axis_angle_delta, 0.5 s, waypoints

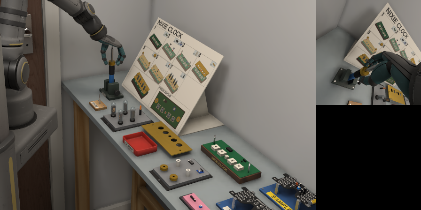R 462 -184 935, -1 1 -100, 47 -88 -2, 29, tips 12 19 104, 20 60 105, 5 61 105. Camera -1169 -741 1659, 87 20 -46, 25 -97 6

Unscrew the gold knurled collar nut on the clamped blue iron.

position: 0.2 0.0 0.0; rotation: -0.01 0.00 -1.00 47.5; gripper: 2.9; thumb: 0.0 0.0 0.0; middle: 0.0 0.1 0.0
